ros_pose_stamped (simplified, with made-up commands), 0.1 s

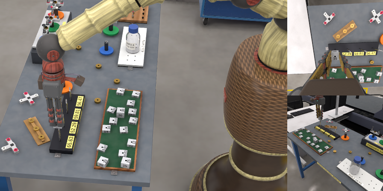R 791 268 133, 0 1 -100, -3 -100 -1, 27. Camera 528 1379 1231, -1 -75 -66, -100 -3 4
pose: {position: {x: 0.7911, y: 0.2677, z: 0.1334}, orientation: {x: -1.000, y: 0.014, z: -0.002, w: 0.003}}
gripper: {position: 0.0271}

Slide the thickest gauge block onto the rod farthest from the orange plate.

pose: {position: {x: 0.7909, y: 0.2680, z: 0.1283}, orientation: {x: -1.000, y: 0.014, z: -0.002, w: 0.003}}
gripper: {position: 0.0178}
